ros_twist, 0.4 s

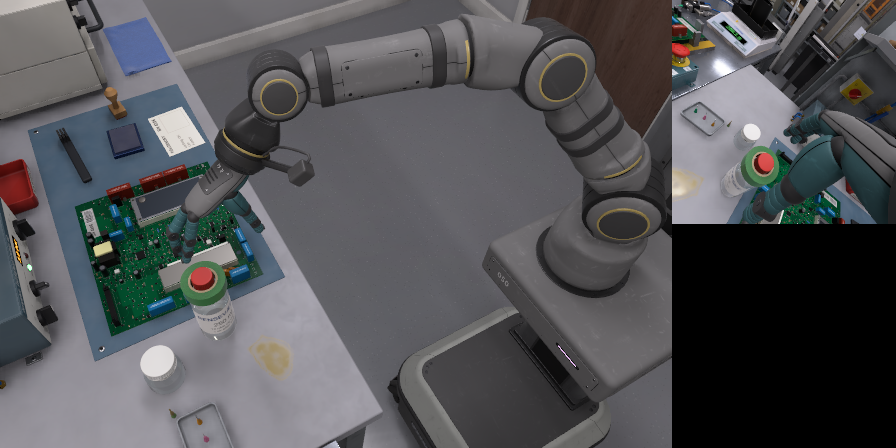R 593 -178 224, 0 11 -99, 100 -4 0, 81, tips 13 -11 103, 18 89 104, 3 89 105. Camera 660 248 802, -29 -53 -80, -88 47 1

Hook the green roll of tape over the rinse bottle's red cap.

finished: true
